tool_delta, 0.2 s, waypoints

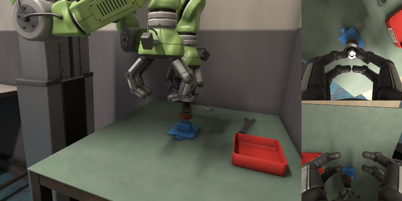R 23 110 448, 0 100 0, -94 0 35, 47, tips 18 -31 131, 18 31 130, -18 32 131, -18 -32 131. L 101 140 617, 0 100 0, 46 0 -89, 13, tips 19 15 130, 18 -14 130, -18 -9 127, -18 9 127. Base. Camera 260, 1 25 97, 100 -3 0

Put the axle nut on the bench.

R499500500500500500501t500499500i500500500m500500500r500500500 L507515499500500394487t500489495i500517491m500511494r500489494 B501500500
